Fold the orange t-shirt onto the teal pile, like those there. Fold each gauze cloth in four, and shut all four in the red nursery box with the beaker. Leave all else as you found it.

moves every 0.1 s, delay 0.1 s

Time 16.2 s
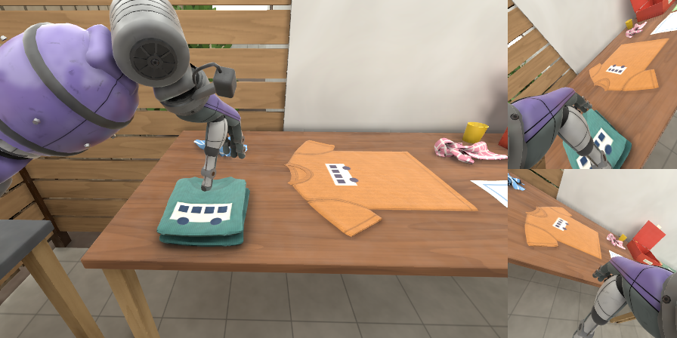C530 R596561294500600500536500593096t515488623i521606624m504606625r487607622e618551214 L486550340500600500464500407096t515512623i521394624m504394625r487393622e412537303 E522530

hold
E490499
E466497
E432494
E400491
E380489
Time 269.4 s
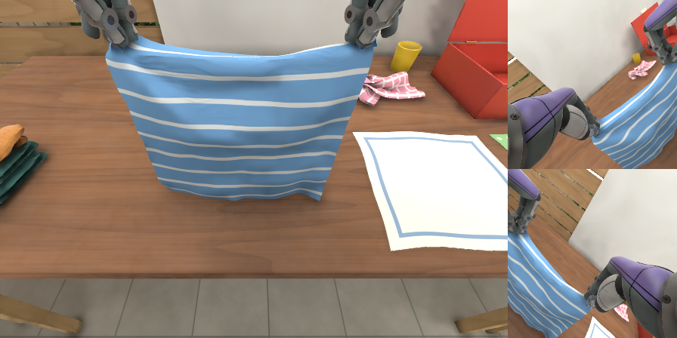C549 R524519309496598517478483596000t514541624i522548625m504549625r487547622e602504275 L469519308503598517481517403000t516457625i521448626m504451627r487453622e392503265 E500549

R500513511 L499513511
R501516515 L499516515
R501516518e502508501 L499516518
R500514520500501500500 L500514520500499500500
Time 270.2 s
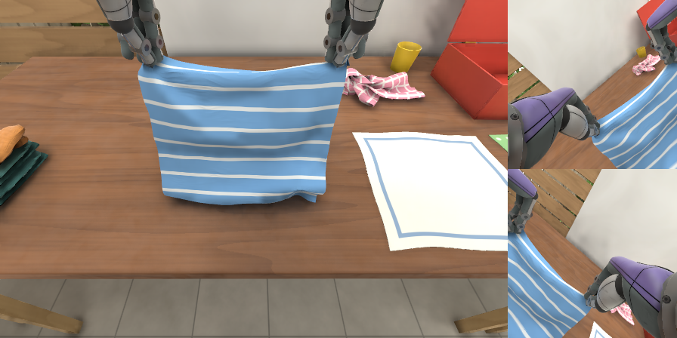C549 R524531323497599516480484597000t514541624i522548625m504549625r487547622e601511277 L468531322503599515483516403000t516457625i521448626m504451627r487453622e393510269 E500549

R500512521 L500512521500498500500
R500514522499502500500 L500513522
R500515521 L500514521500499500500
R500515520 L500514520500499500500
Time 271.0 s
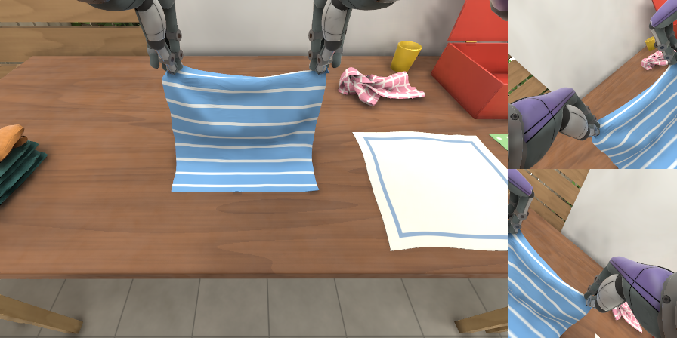C549 R524542341498599514484486598000t514541624i522548625m504549625r487547622e597517282 L468542340502599514487514402000t516457625i521448626m504451627r487453622e397515275 E500549

R500516519500501500500 L500516519
R500516519500502500500 L500517519500499500500e507505507
R500517518 L500517519e506504506
R500517518500501500500 L500517518500499500500
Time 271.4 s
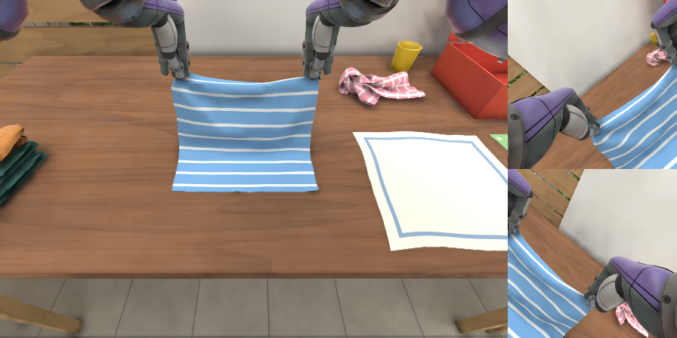C549 R524549348498599513486486598000t514541624i522548625m504549625r487547622e595521285 L468549348502599513488513402000t516457625i521448626m504451627r487453622e400518278 E500549

R500518518499501500500 L500517518500499500500
R500517518e493503505 L500518518500498500500
R500519517500501500500e493505505 L500518517
R500517517500501500500 L500517516500499500500
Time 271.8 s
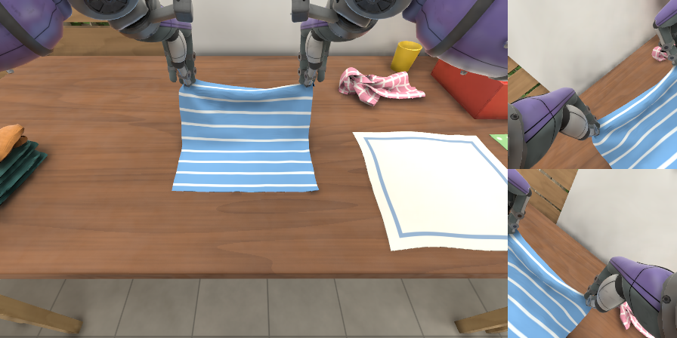C549 R524556356498599512487488598000t514541624i522548625m504549625r487547622e592524287 L468557355502599513490513401000t516457625i521448626m504451627r487453622e403521281 E500549

R500515513500501500500 L500514513
R500510509 L500510509
R500505504 L500505505500499500500
hold
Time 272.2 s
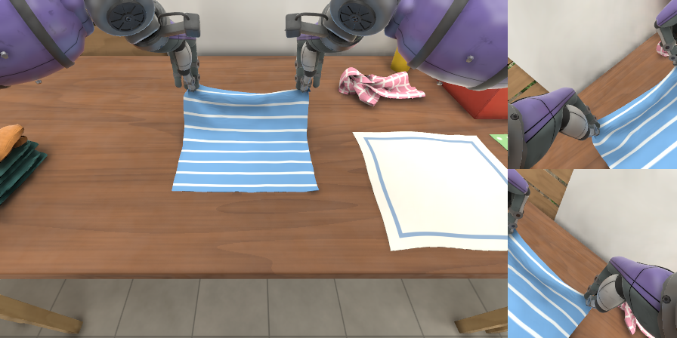C549 R523562361498599512488488599000t514541624i522548625m504549625r487547622e590526288 L468562360502599512491512401000t516457625i521448626m504451627r487453622e405523283 E500549

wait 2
R500500500
R500501500 L500501500
Re499496500 Le500496499
Re499493499 Le500493498
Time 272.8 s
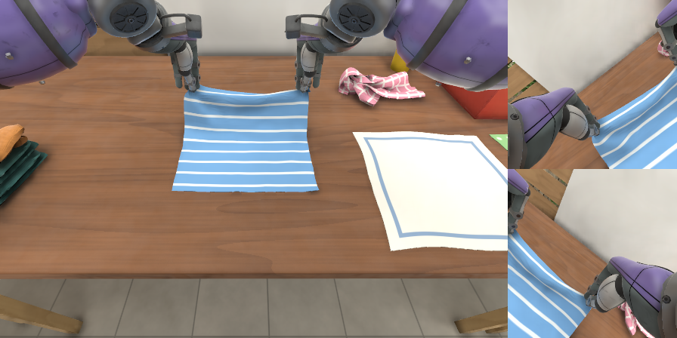C549 R523562361498599512488488598000t514541624i522548625m504549625r487547622e590527289 L468562360501599512491512401000t516457625i521448626m504452627r487453622e405524283 E500549

Re498491498 Le501490498
Re498492497 Le501491498
Re498490497 L500501500e501489497
Re498489497 Le502489497
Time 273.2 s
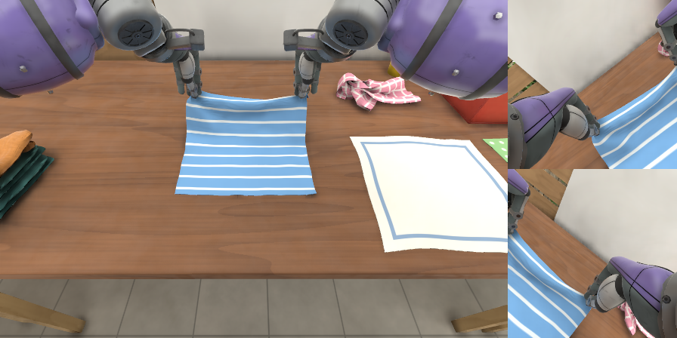C549 R523567362498599512488488598000t514541624i522548625m504549625r487547622e590529289 L468567362501599512491512401000t516457625i521448626m504451627r487453622e406526284 E500549

Re498489497 Le502489498
Re498489498 Le502489498
R500501500e498490498 Le502490498
Re498491498 L500499500e501491498
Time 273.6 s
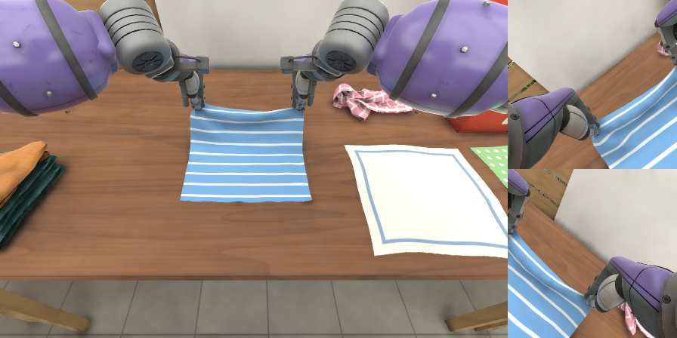C549 R523576364498599512488488599000t514541624i522548625m504549625r487547622e589533290 L468576364501599512491512401000t516457625i521448626m504451627r487453622e406529285 E500549

R500499500e498492499 Le501492499
Re499495499 Le501495499
hold
hold
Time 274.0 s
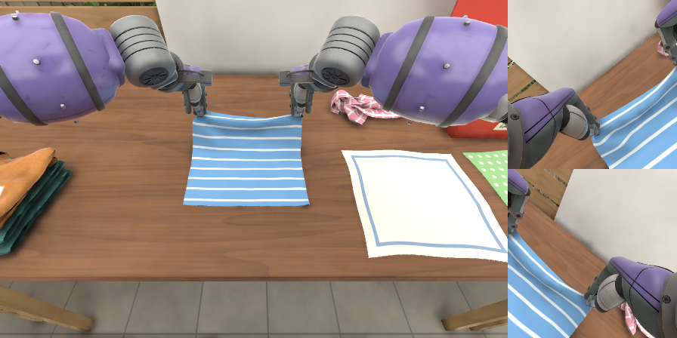C549 R523581365499599512488488599000t514541624i522548625m504549625r487547622e588534290 L468581365501599512491512401000t516457625i521448626m504451627r487453622e407531286 E500549

hold
hold
hold
R500499499 L499498499
R500496496501501500500 L499496496501500500500
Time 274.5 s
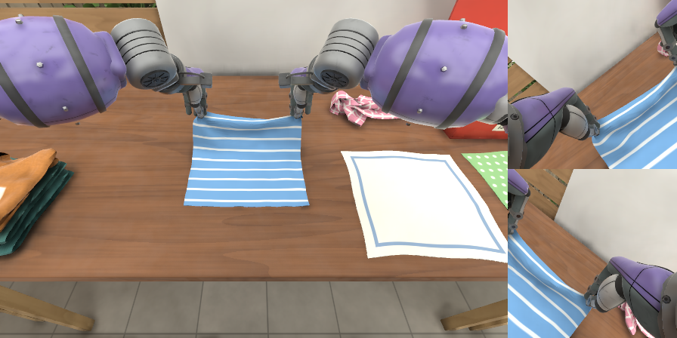C549 R523582366498599512488488598000t514541624i522548625m504549625r487547622e588535290 L468582365501599512491512401000t516457625i521448626m504452627r487453622e407532286 E500549

R501492492 L499493492502499500500
R501488486502502500500 L500489485504498500500
R501487481503503500500 L500486480505498500500
R500489478504504500500 L500487478506498500500
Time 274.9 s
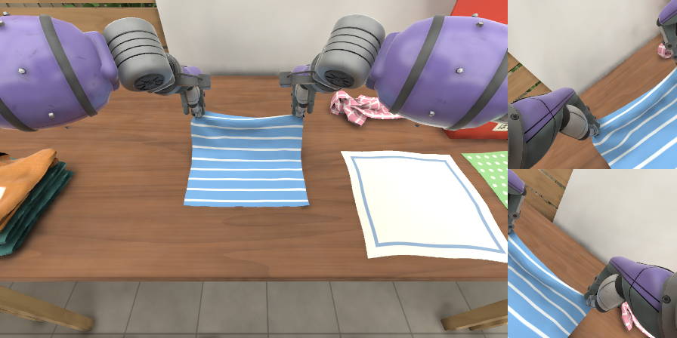C549 R524579363498599514490486598000t514541624i522548625m504549625r487547622e590534289 L468579362501599515493515401000t516457625i521448626m504452627r487453622e405531284 E500549

R501492478504504500500 L499491478506498500500
R500496478505505500500 L499497478506498500500
R500500477505506500500 L500501477506498500500e490502491
R499505476505507499500 L500505476506497500500e491504492
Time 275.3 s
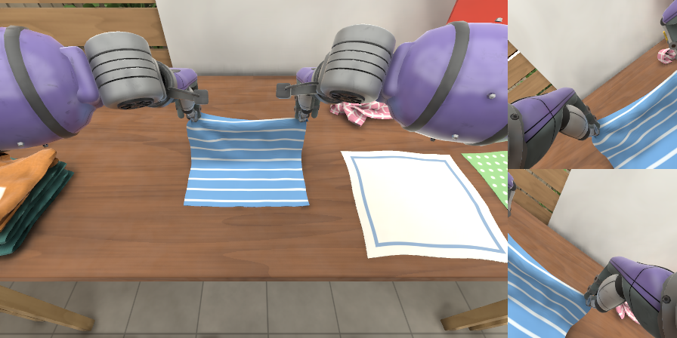C549 R524575353499598522497478598000t514541624i522548625m504549625r487547622e594534287 L467575352501597525496525403000t516457625i521448626m504452627r487453622e400532280 E500549

R500508477506508499500 L500508477506497500500e493508493
R500511477507509499500 L500512477507498500500e494511493
R500512477507510500500 L500513477507498500500
R499515477507508499500 L500514477507498500500
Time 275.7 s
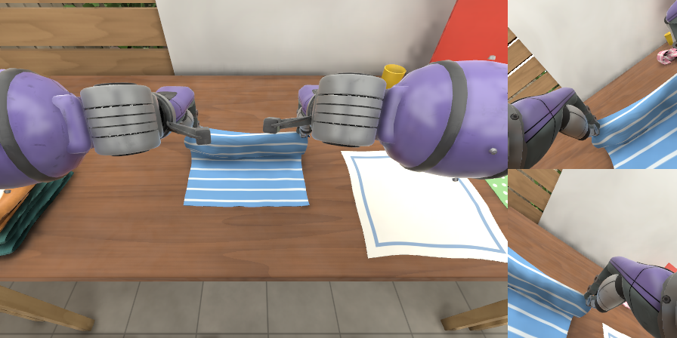C549 R524578344503596529506470595000t514541624i522548625m504549625r487547622e595537286 L468578344500594533499533406000t516457625i521448626m504452627r487453622e396535277 E500549

R499515479507506499500 L501514478507499500500
R499515480506504499500e494497505 L500515480506499500500
R498515481505502499500e491474511 L500516481506500500500
R499515482504500499500e484458515 L500516482506500500500
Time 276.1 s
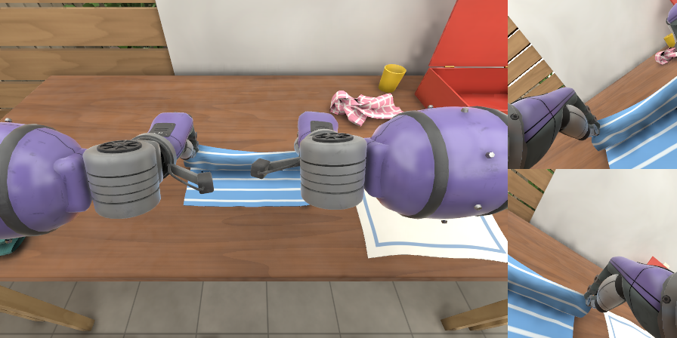C549 R524584336506592538515461591000t514541624i522548625m504549625r487547622e592541287 L468583335499590543501543410000t516457625i521448626m504452626r487453622e395541274 E500549

R500516483504500499500e477458516 L500517483506500500500
R501518484504500499500e469461517 L500518484505500500500
R501519485503500499500e464469516 L500519485505500500500
R501521485503501499500e462481515 L500521485505500500500
